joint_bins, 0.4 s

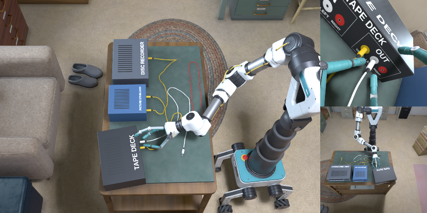R joints 30 16 -59 81 -22 -52 138, 740 -26 59, 86 5 -50, 24 -92 33, 63, tips 0 -26 198, 58 29 199, -20 12 198. Torso joints 435. Base. Camera 778 775 1785, -7 -50 -86, -99 11 2

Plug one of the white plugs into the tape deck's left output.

142 127 130 140 175 96 98 67 128 128 128 128 128 128 128 128 128 128 128 128 128
